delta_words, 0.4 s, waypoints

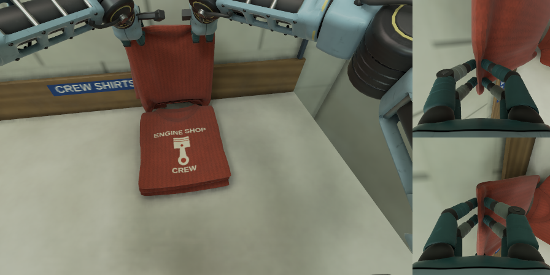R -18 230 619, -13 58 81, 9 82 -57, 2, tips 17 -9 132, 19 9 129, -19 9 130, -19 -10 131. L -199 230 591, -13 57 81, 9 82 -56, 2, tips 20 5 130, 19 -13 131, -19 -12 131, -19 7 130. Base. Head -9 49. Camera 576, 0 75 66, 100 0 0

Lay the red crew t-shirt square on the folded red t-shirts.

R right 18 down 115 near 115 tipnear 9 tipright 1 close 2t501531480i500461471m500462471r500541467 L right 18 down 115 near 116 tipnear 9 tipright 1 close 2t499473481i500542468m500541468r500462469 B500500500
